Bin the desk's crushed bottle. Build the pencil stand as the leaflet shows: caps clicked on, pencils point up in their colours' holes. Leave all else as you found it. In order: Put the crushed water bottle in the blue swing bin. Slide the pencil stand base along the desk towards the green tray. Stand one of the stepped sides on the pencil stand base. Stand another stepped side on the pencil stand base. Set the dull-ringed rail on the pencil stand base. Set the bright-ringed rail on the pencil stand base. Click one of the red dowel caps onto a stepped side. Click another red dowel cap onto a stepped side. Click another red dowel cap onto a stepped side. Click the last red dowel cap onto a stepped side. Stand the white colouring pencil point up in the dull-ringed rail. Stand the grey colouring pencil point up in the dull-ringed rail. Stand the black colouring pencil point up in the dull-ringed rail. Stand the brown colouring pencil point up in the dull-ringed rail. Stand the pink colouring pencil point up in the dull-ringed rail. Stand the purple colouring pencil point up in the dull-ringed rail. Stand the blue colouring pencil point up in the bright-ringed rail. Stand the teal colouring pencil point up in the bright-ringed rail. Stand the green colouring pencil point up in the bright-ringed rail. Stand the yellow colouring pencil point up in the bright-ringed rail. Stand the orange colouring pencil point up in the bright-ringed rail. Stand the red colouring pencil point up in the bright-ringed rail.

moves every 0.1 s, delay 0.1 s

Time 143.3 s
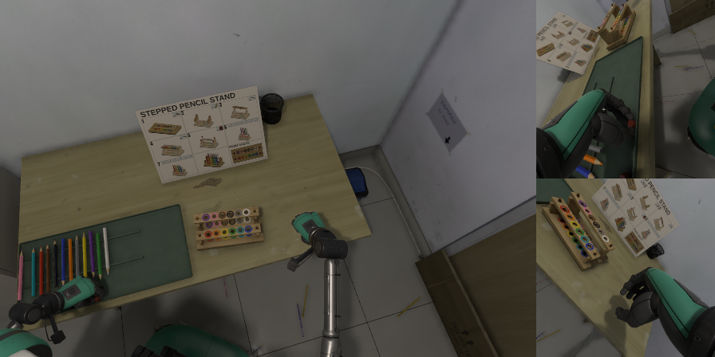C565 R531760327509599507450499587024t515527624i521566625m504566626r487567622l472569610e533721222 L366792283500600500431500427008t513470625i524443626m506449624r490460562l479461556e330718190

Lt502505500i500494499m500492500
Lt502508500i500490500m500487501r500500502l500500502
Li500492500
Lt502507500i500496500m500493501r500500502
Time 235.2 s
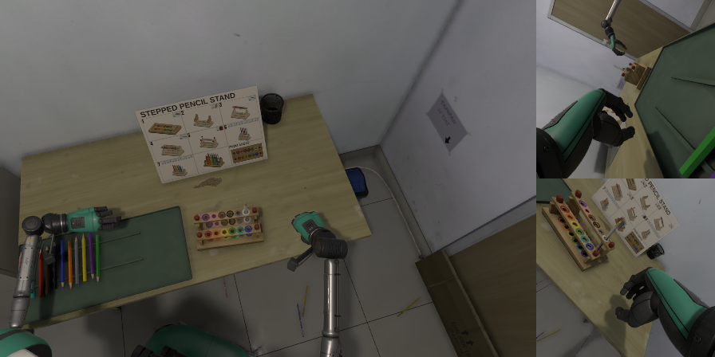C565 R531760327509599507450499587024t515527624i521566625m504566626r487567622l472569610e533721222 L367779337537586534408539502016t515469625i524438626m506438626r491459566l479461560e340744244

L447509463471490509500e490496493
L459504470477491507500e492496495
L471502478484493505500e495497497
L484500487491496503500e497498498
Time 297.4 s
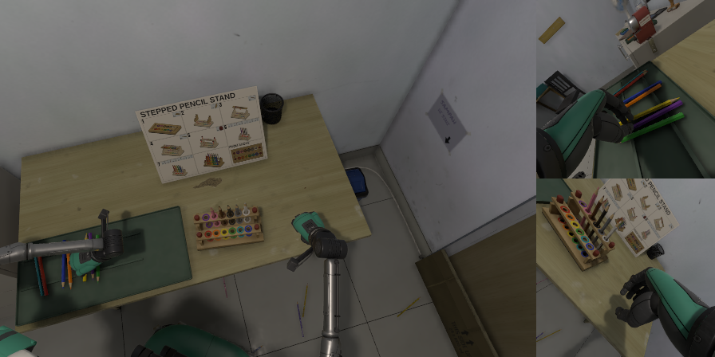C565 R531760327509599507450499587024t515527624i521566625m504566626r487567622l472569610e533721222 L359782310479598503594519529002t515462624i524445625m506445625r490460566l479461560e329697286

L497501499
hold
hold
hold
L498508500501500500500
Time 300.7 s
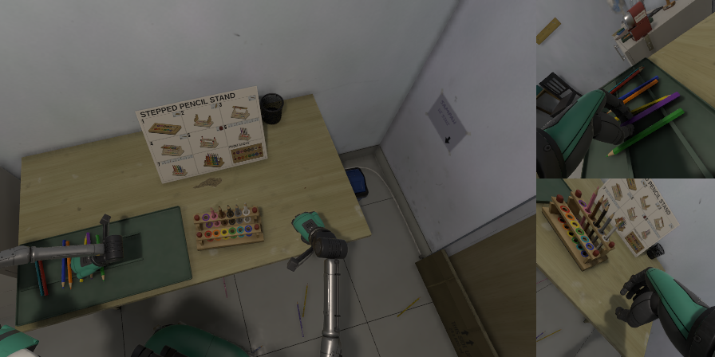C565 R531760327509599507450499587024t515527624i521566625m504566626r487567622l472569610e533721222 L358787310479598504594519529006t515464624i523443626m506443625r490459560l479460554e330700286

L523458510500485485500l500499498
L530462513500481480500
L532467514501479478500r499499498
L533471515501479478500
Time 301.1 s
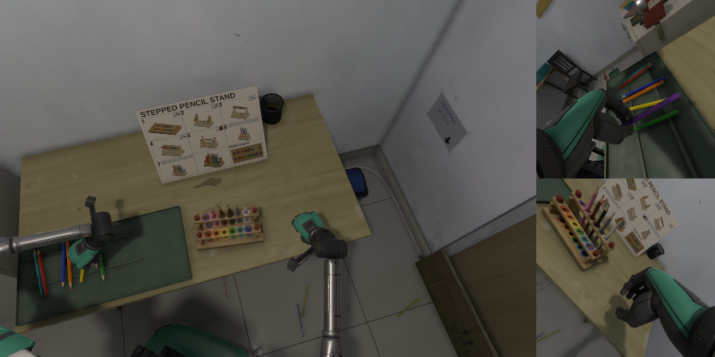C565 R531760327509599507450499587024t515527624i521566625m504566626r487567622l472569610e533721222 L370769315505600502585494552006t515464624i523443626m506443625r490459557l479459552e325692284

L534473514500478478500l500499499
L534475513500478477500
L533477513500479477500
L533480513501479477500
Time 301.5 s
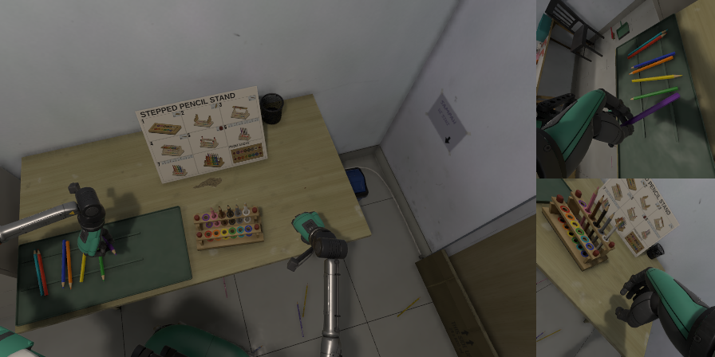C565 R531760327509599507450499587024t515527624i521566625m504566626r487567622l472569610e533721222 L386758320535593508560471575006t515464624i523443626m506443625r490458556l478458551e323689282

L534483513501478477500
L534484513500478477500
L535484513500479477500
L535485512501479477500
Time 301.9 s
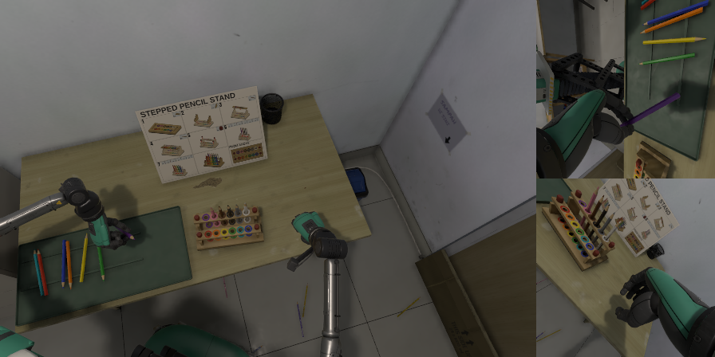C565 R531760327509599507450499587024t515527624i521566625m504566626r487567622l472569610e533721222 L401750326558578523522457588006t515464624i523443626m506443625r490458556l478458551e321689280

L535485511501478477500
L536485511501478477500
L536485512501478477500
L536487512501479477500
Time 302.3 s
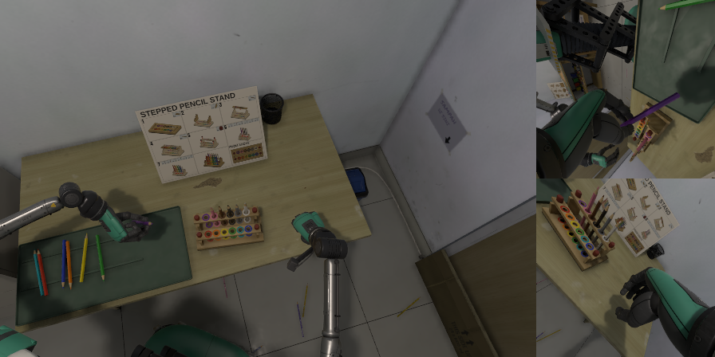C565 R531760327509599507450499587024t515527624i521566625m504566626r487567622l472569610e533721222 L415744331569559541486455588006t515464624i523443626m506443625r490458556l478458551e319689278

L536488511501479477500
L537491511501478477500
L538493511501478477500e506509505
L539495511501479477500
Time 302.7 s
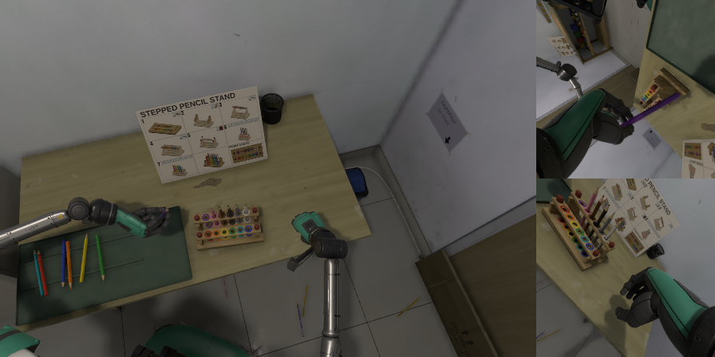C565 R531760327509599507450499587024t515527624i521566625m504566626r487567622l472569610e533721222 L432738337567534566442469575006t515464624i523443626m506443625r490458556l478458551e320692278

L539496511501479477500
L539498511501479477500
L538499511501479478500
L528507508501484484500t500492498i500505498m500504499r500499500
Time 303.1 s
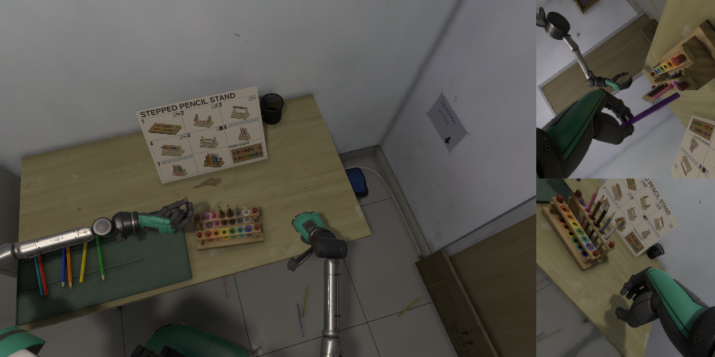C565 R531760327509599507450499587024t515527624i521566625m504566626r487567622l472569610e533721222 L448735343553514584416492554006t515464624i523443626m506443625r490458556l478458551e327706281

L517514505501489490500
L507515502500494495500
L502512500500498498500
L500506499
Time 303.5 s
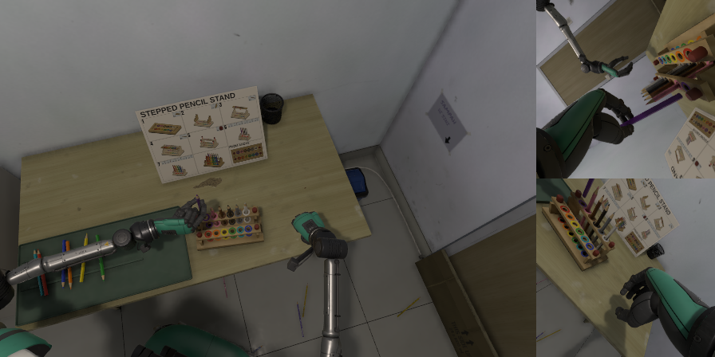C565 R531760327509599507450499587024t515527624i521566625m504566626r487567622l472569610e533721222 L452740344545509589411500545006t515464624i524444625m507443626r490457556l478458551e333721277

L500503499
L500501500
hold
hold
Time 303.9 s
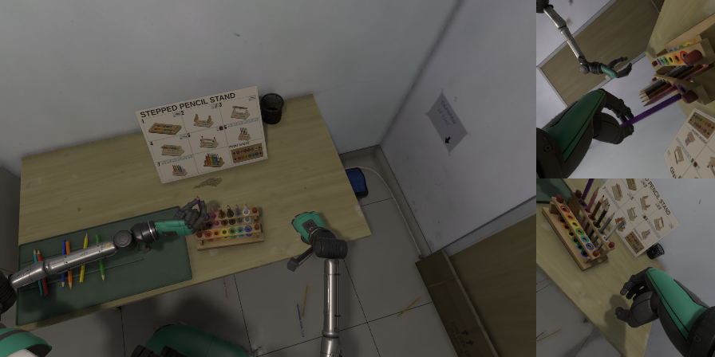C565 R531760327509599507450499587024t515527624i521566625m504566626r487567622l472569610e533721222 L452741344545509589411500546006t515464624i524444625m507443626r490457556l478458551e333722276

hold
L503501498500500497500
L502503498501500495500
L500506498501500495500
L499507499501500496500
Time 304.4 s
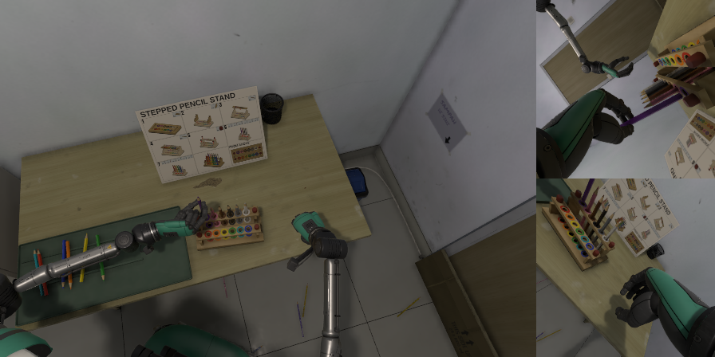C565 R531760327509599507450499587024t515527624i521566625m504566626r487567622l472569610e533721222 L452742344546507589411503546006t515464624i524444625m507443626r490457556l478458551e336730269

L499508499
L500508500t501491497i499503499m499505497
L500505500
hold
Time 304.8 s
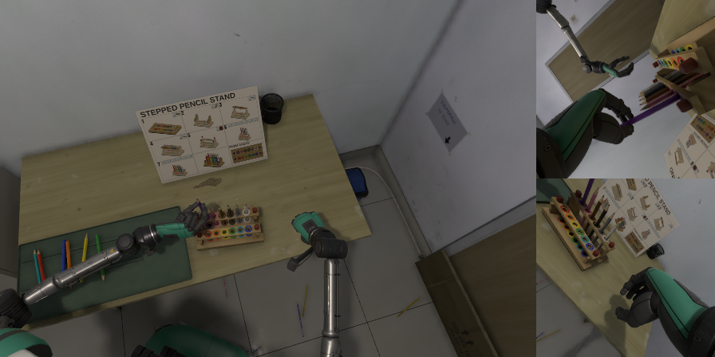C565 R531760327509599507450499587024t515527624i521566625m504566626r487567622l472569610e533721222 L452745344546505589411506546006t515464624i524444625m507443626r490457556l478458551e338734265

L500500500
hold
hold
hold
L500511500
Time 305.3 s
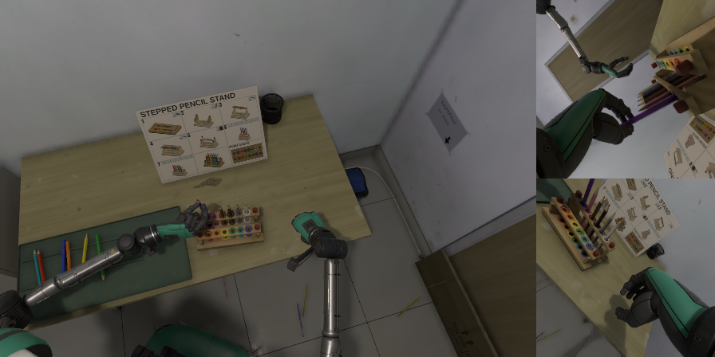C565 R531760327509599507450499587024t515527624i521566625m504566626r487567622l472569610e533721222 L452746344546505589411506546006t515464624i524444626m506443626r490457556l478458551e339735265

L501524500500500501500
L501531500499500502500
L501529501499500503500
L501525500
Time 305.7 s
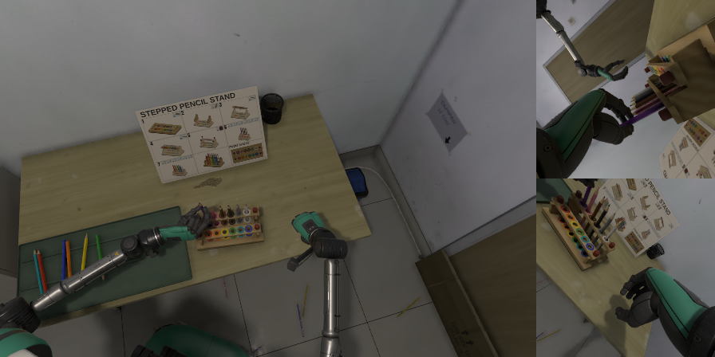C565 R531760327509599507450499587024t515527624i521566625m504566626r487567622l472569610e533721222 L452756344546506589411504546006t515464624i524443626m506443626r490457556l478458551e344740260

L500521500
L500516500500500501500
L500511500
L500507500
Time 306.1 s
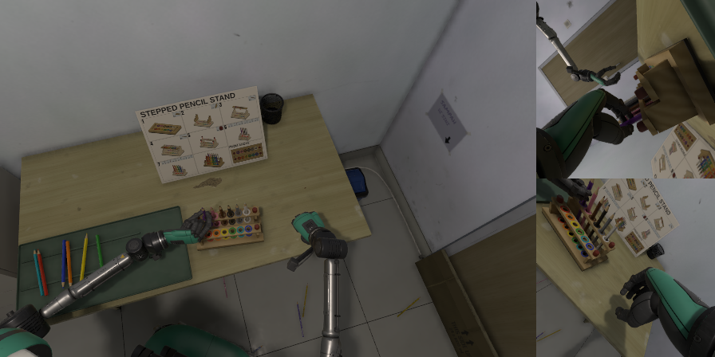C565 R531760327509599507450499587024t515527624i521566625m504566626r487567622l472569610e533721222 L452763344546507589411503546006t515464624i524443626m506443626r490457556l478458551e347743257

Lt502492498i499505498
hold
hold
Lt501496499i499502499m500502499
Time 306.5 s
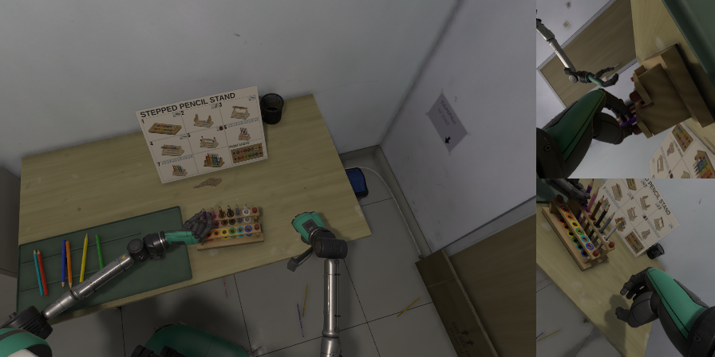C565 R531760327509599507450499587024t515527624i521566625m504566626r487567622l472569610e533721222 L452765344546508589411503546006t515464624i524444625m506443625r490457556l478458551e348744256

L500500500t500499500i500499500m500499500
Lt500501500i500499500
Lt500501500i500498500m500498500
L499500499t500502500i500498500m500498500
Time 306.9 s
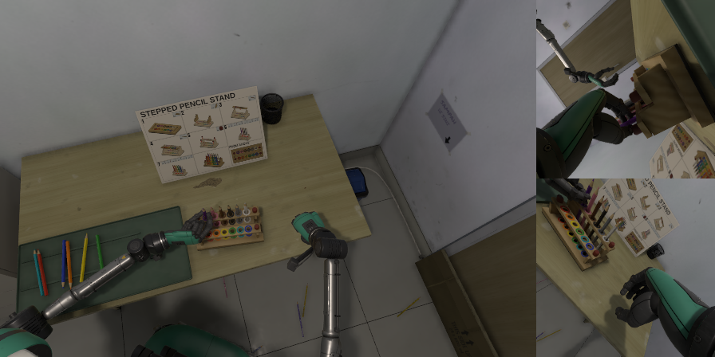C565 R531760327509599507450499587024t515527624i521566625m504566626r487567622l472569610e533721222 L452765344546508589411502546008t515465625i524442626m506442626r490457556l478458551e348744256

Lt500503500i500497500m500497500
Li500497500m500497500r500501501l500501501
Lt500501500r500501504l500500503
Ll501502505
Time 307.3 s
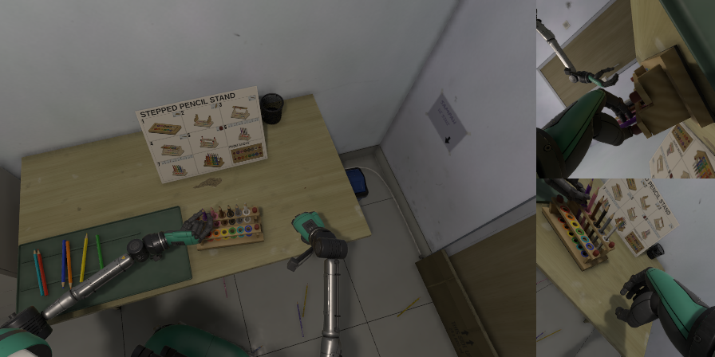C565 R531760327509599507450499587024t515527624i521566625m504566626r487567622l472569610e533721222 L452765344546508589411503546015t515468625i524439625m506438626r490458557l478459552e348744256

Lr500501507l500501503
Ll501502505
Lr500501505
L498497495r500500502l501501503
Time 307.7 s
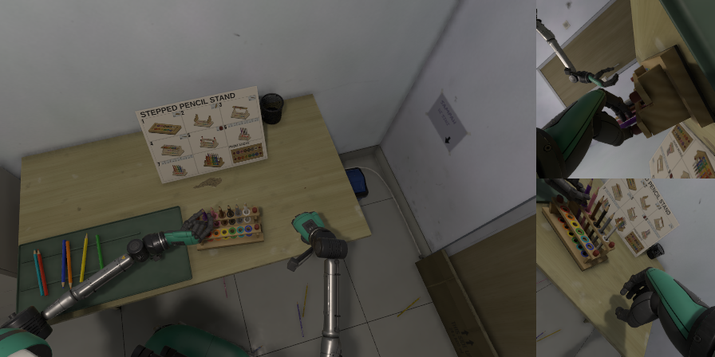C565 R531760327509599507450499587024t515527624i521566625m504566626r487567622l472569610e533721222 L452765344546508589411503546015t515468625i524438625m506438626r490459563l478460556e348744256

L494492487r500500501
L490480481t500499500i500501500m500502500r500500501l500500501
L487466479500501501500
L479468480500506506500
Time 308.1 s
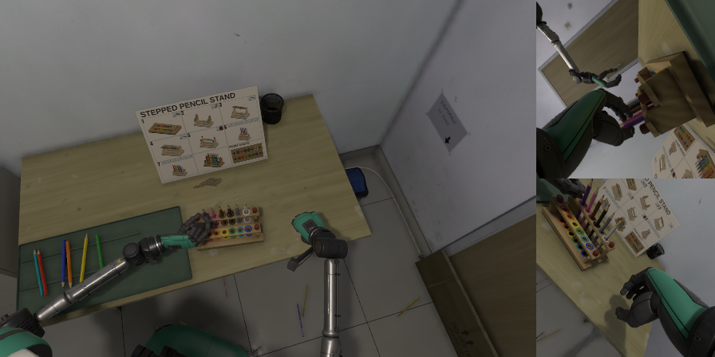C565 R531760327509599507450499587024t515527624i521566625m504566626r487567622l472569610e533721222 L449760338546508589411502546014t515467625i524439625m506439626r490460566l479461559e338738256

L467487484500514514500i500501500
L458503488500519520500e458442520
L455509490500521522500
L456509490500522522500
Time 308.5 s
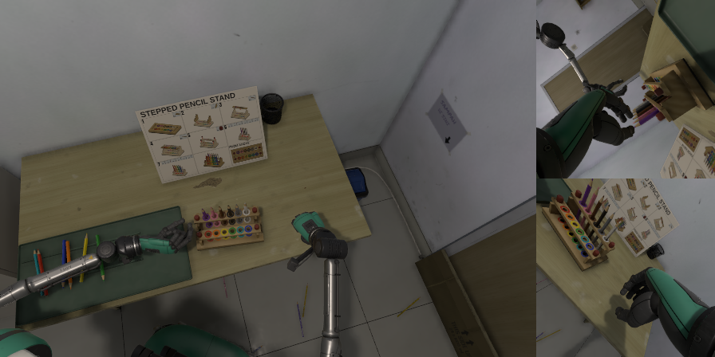C565 R531760327509599507450499587024t515527624i521566625m504566626r487567622l472569610e533721222 L438755332557516580421487559012t515467625i524440625m506440626r490460566l479461560e323721263

L456509491500522522500
L456510491500521522500
L456510491500521522500
L456510491500521522500
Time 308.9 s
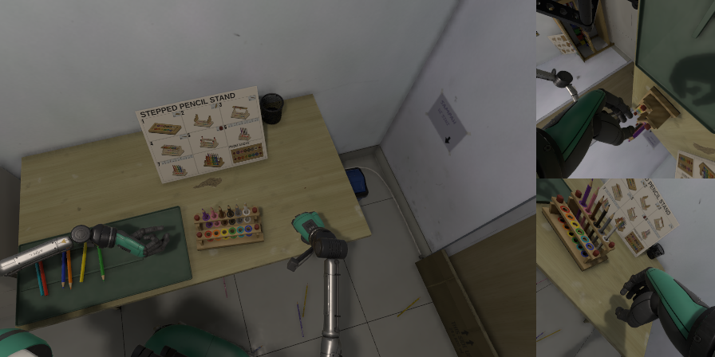C565 R531760327509599507450499587024t515527624i521566625m504566626r487567622l472569610e533721222 L418760326572539558454464581012t515467625i524440625m506440626r490460566l479461560e314700267

L456509491500521522500
L457509491500521523500
L458510491500521523500
L458510491500521522500
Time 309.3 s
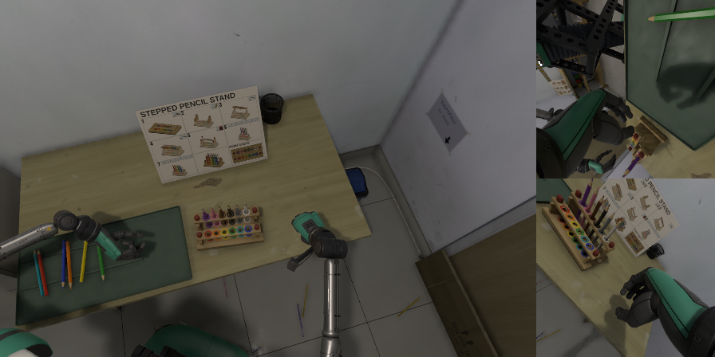C565 R531760327509599507450499587024t515527624i521566625m504566626r487567622l472569610e533721222 L400765321570561537493455589012t515467625i524440625m506440626r490460566l479461560e313695268

L458510491500521522500
L459510491500521523500
L460510490500521523500
L460509490500521523500
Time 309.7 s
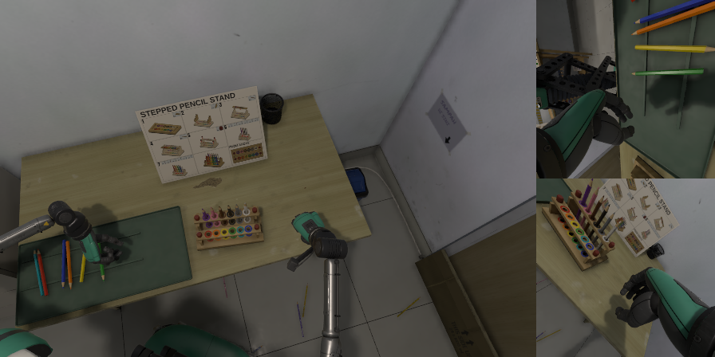C565 R531760327509599507450499587024t515527624i521566625m504566626r487567622l472569610e533721222 L382770317556581518534458584012t515467625i524440625m506440626r490460566l479461560e314694269

L460510489500521523500
L461510489500521522500
L461510489500522522500
L461511489500521523500
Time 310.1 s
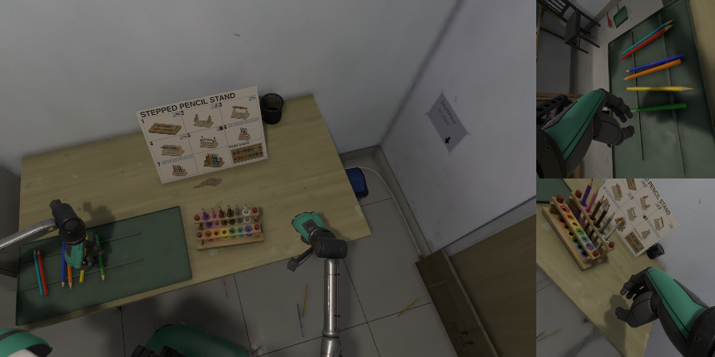C565 R531760327509599507450499587024t515527624i521566625m504566626r487567622l472569610e533721222 L365775312531595506568473568012t515467625i524440625m506440626r490460566l479461560e314694269

L461511488500521523500
L461511488500521523500
L461511488500521522500
L466511489500519520500
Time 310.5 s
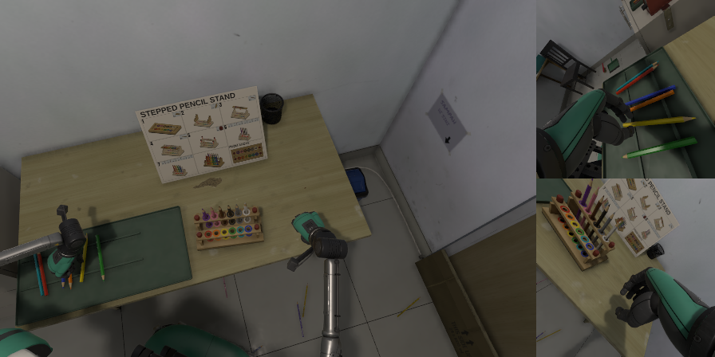C565 R531760327509599507450499587024t515527624i521566625m504566626r487567622l472569610e533721222 L347780307501600502590499544012t515467625i524440625m506440626r490460566l479461560e313695267

L474508491500515516500
L483506494500510511500
L490503496500505506500
L495502498500502503500
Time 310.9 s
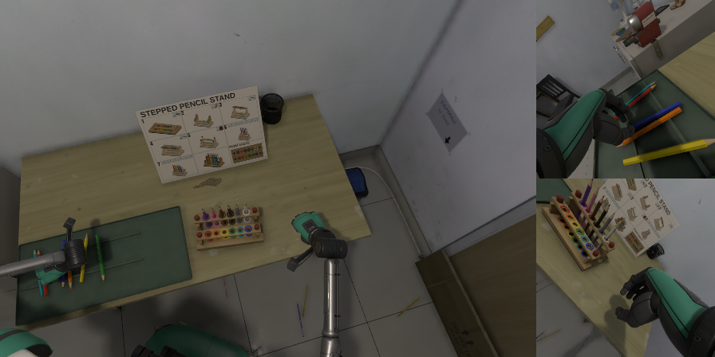C565 R531760327509599507450499587024t515527624i521566625m504566626r487567622l472569610e533721222 L337783304482598504595516527012t515467625i524440625m506440626r490460566l479461560e313695267

L497501499500501502500
hold
hold
hold
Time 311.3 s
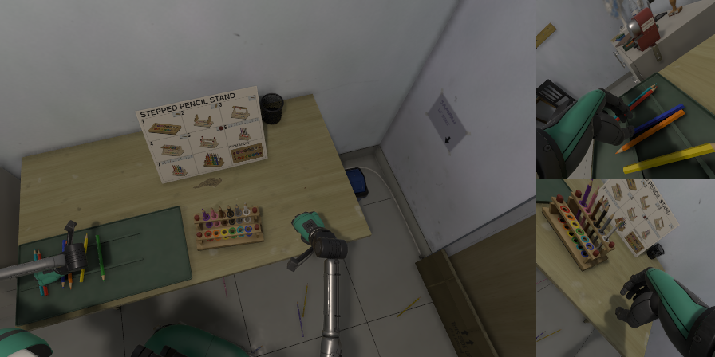C565 R531760327509599507450499587024t515527624i521566625m504566626r487567622l472569610e533721222 L335783303479598504595519525012t515467625i524440625m506440626r490460566l479461560e313696266

L498508498500501500500
L496516497
L497515497
L499509499
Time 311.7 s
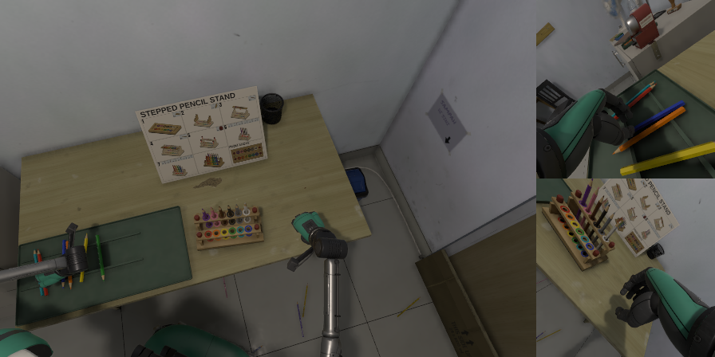C565 R531760327509599507450499587024t515527624i521566625m504566626r487567622l472569610e533721222 L334788302479598504595519524012t515467625i524440625m506440626r490460566l479461560e313698266

L501505500
L502504500
L502503500
L502503500
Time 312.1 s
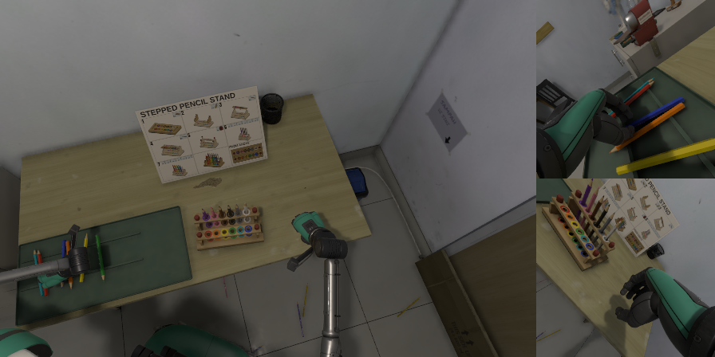C565 R531760327509599507450499587024t515527624i521566625m504566626r487567622l472569610e533721222 L335790302479598504595519524012t515467625i524440625m506440626r490460566l479461560e314699266

L501503501
L501503501
L501503500
L501503500
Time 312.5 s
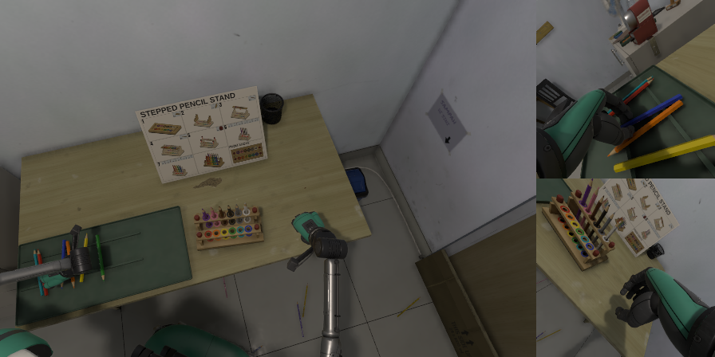C565 R531760327509599507450499587024t515527624i521566625m504566626r487567622l472569610e533721222 L335791303479598504595519524012t515467625i524440625m506440626r490460566l479461560e314701267

L500502500
hold
Lt500497500i500503500m500504500
Lt500495500i500505500m500506500
Lt500495500i500505500m500506500
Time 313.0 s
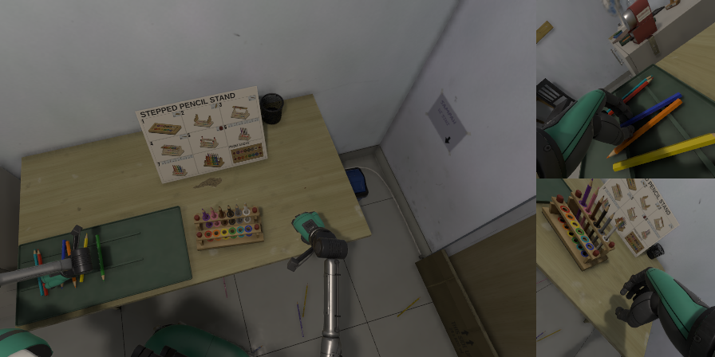C565 R531760327509599507450499587024t515527624i521566625m504566626r487567622l472569610e533721222 L335792303479598504595519524010t515466625i524441626m506441626r490460566l479461560e314701267

Lt500498500i500501500m500502499
Lt500494498i499502499m500503498r500500499l500500499
Lt500493497r500500497l501500497
Lt500491497i499505498m499505498
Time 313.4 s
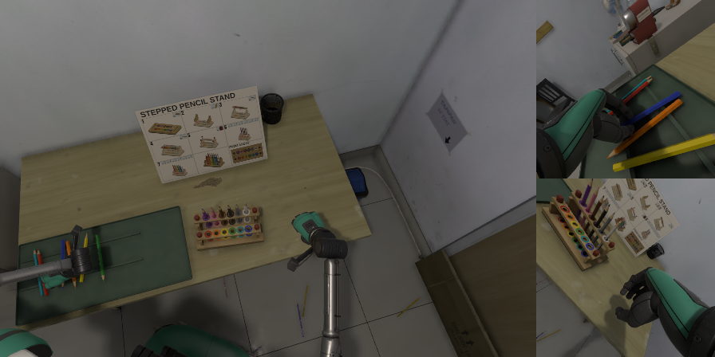C565 R531760327509599507450499587024t515527624i521566625m504566626r487567622l472569610e533721222 L335792303479598504595519524007t515464625i524443626m507443626r490460566l478461559e314701267

Li499505499r500500497
Lt501493498r500500497l500500498
hold
hold
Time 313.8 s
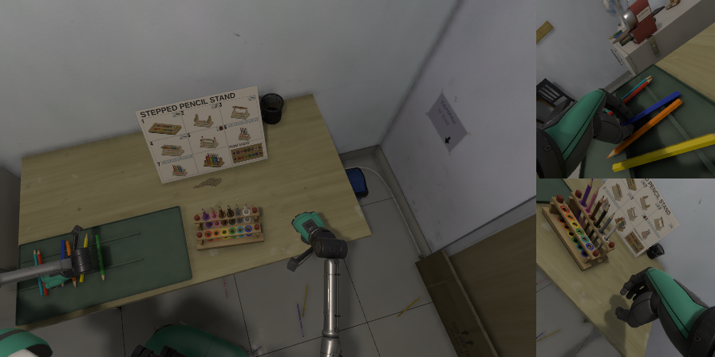C565 R531760327509599507450499587024t515527624i521566625m504566626r487567622l472569610e533721222 L335792303479598504595519524006t515464624i524443626m506443626r490460562l479461556e314701267

L501484500500500499500t501490498i499505498m500506498r500499497l500499498
L506467501500498498500t501490497l501499498
L521459506500492492500l501499498
L538461510500485485500i499505498m500506497r500499498l500499498
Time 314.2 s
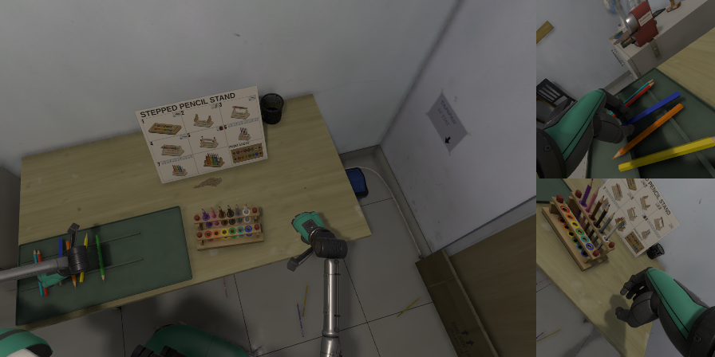C565 R531760327509599507450499587024t515527624i521566625m504566626r487567622l472569610e533721222 L337783303481598504595517526005t515464625i524443626m506444626r490459559l479460554e313695267

L549465513500481480500
L554470514500479478500
L556474514499478477500r499499498l500499499
L557476514499478477500
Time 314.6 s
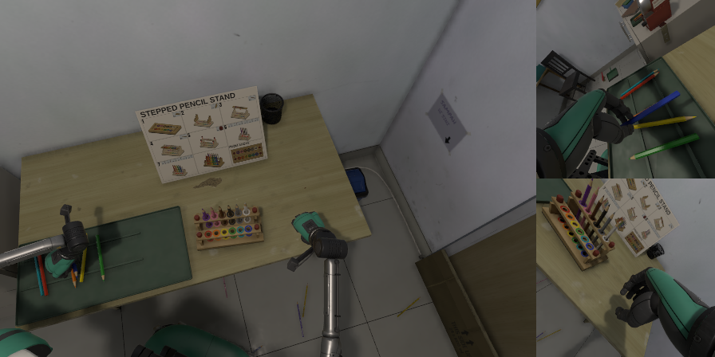C565 R531760327509599507450499587024t515527624i521566625m504566626r487567622l472569610e533721222 L359769308509600503585491551005t515464625i524443626m507444626r490458558l478459552e315696270

L557478514500478477500
L557480514500478477500
L557482513500478477500
L558484513500478476500
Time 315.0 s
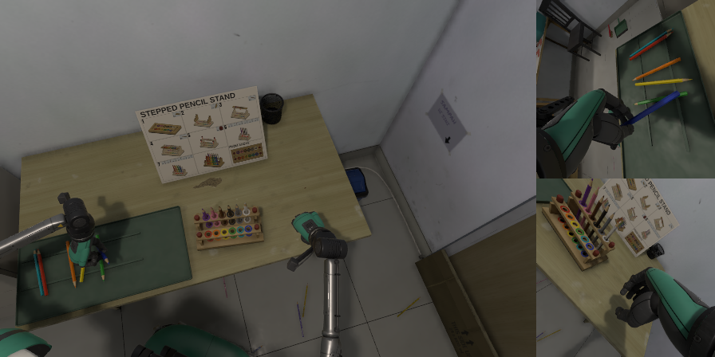C565 R531760327509599507450499587024t515527624i521566625m504566626r487567622l472569610e533721222 L384760314538592509559468574005t515464625i524443626m507444626r489457556l478458551e319702274

L558486513500478476500
L558487512500478476500
L558488512501478477500e508513503
L558488512501478477500
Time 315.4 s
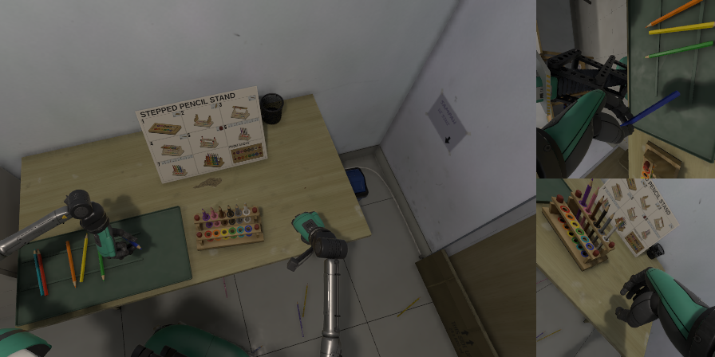C565 R531760327509599507450499587024t515527624i521566625m504566626r487567622l472569610e533721222 L408753319561575525520455587005t515464625i524443626m507444626r489457556l478458551e323708276

L559487512500478476500
L560487512500478476500
L560488512501478476500
L560490511501478476500
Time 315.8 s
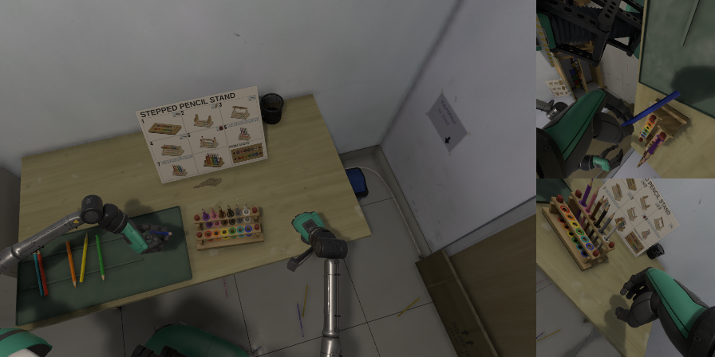C565 R531760327509599507450499587024t515527624i521566625m504566626r487567622l472569610e533721222 L433747325571554546478456587005t515464625i524443626m507444626r489457556l478458551e330717277

L560493511501478476500
L561495511500478476500
L561497512500478476500
L561498512501478477500
